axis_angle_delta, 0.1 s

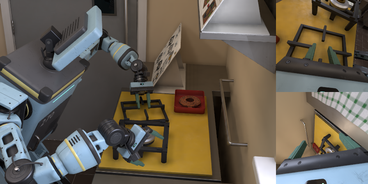R 609 -147 168, 44 64 -63, -41 -48 -77, 110. L 396 340 52, 40 -68 -62, -86 -51 1, 40. Base. Camera 1033 -1342 1057, -33 83 -46, 93 37 1

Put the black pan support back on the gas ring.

right position: -0.1 0.0 0.0
left position: 0.1 0.0 3.6; rotation: 0.33 -0.89 0.31 0.2; gripper: 7.0
base: 0.0 0.0 0.0
